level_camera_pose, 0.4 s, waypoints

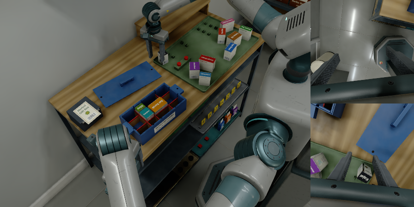R -67 961 1031, 0 100 -1, -86 1 51, 57. L -140 816 323, 0 100 0, 39 0 92, 128. Base. Camera 1087, -6 79 61, 100 8 0
R483740508500600499414501551057 L465704331500600500539500592128 B500500500

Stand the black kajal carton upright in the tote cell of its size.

R490744529500600500442500581057
